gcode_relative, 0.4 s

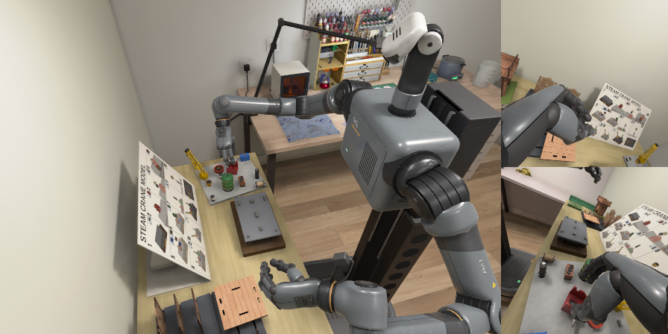R 480 -380 96, -20 5 -98, 25 97 0, 53, tips 17 12 123, 27 82 125, 6 81 125, -13 40 67. L 438 263 295, 28 -88 -37, -92 -35 14, 4, tips 17 -36 124, 24 -57 125, 6 -57 125, -13 -57 121. Base. Camera 525 620 948, -9 -73 -68, -99 13 -1

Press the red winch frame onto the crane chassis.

T1 G91 G1 X-0.3 Y0.1 Z-13.7 A0.0 B0.0 C0.0 S53.0
T2 G91 G1 X0.0 Y0.0 Z0.0 A0.0 B0.0 C0.0 S3.9
